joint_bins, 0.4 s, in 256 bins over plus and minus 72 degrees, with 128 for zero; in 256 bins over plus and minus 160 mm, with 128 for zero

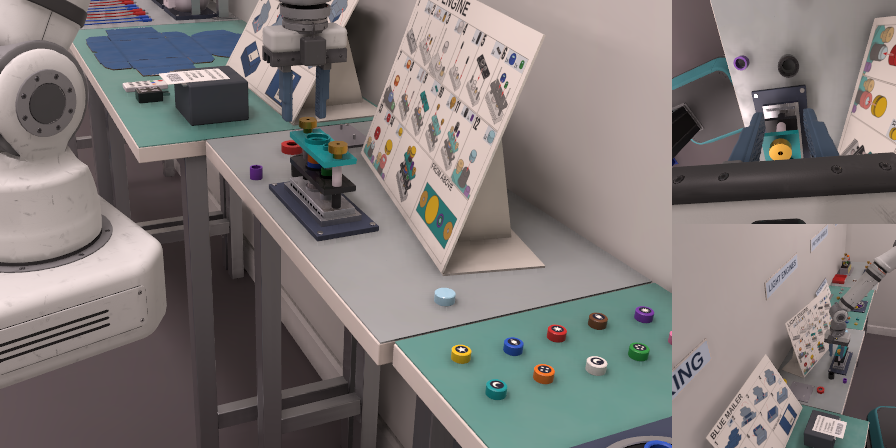R joints -13 22 118 0 40 120, 500 106 117, 0 0 -100, 96 -29 0, 40. Torso joints 471. Base. Camera -191 -827 481, 57 70 -42, 78 -62 2

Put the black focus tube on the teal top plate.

123 140 123 128 121 87 96 128 128 128 128
